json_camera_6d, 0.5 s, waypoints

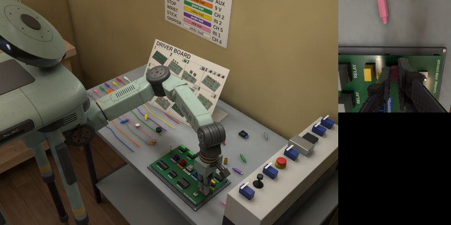R 131 259 1176, 0 77 63, -75 42 -51, 9. Base. Camera 995, 0 -77 -63
{"arm": {"position": [0.131, 0.259, 1.176], "rotation": [0.664, 0.472, -0.580, -0.748, 0.423, -0.512], "gripper": 0.009}, "base": [0.000, 0.000, 0.000]}

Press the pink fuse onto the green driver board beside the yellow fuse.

{"arm": {"position": [0.131, 0.258, 1.176], "rotation": [0.657, 0.476, -0.584, -0.753, 0.419, -0.507], "gripper": 0.024}, "base": [0.000, 0.000, 0.000]}
